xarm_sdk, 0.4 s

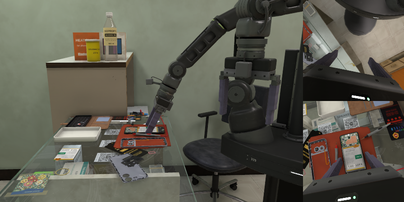R 304 -464 18, 29 -31 -91, -72 -69 0, 82. L 389 -41 180, 0 0 -100, 0 100 0, 110. Camera 1002 197 367, -71 -66 -24, -68 73 0
right.set_servo_cartesian([303.6, -463.9, 18.5, 179.8, -25.0, -46.1])
right.set_gripper_position(633)
left.set_servo_cartesian([388.9, -40.7, 180.5, 179.9, 0.0, -180.0])
left.set_gripper_position(850)

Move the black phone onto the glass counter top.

right.set_servo_cartesian([303.5, -463.9, 17.8, 179.9, -24.9, -46.2])
right.set_gripper_position(448)
left.set_servo_cartesian([404.4, -45.9, 175.6, 186.9, 0.0, -167.3])
left.set_gripper_position(641)
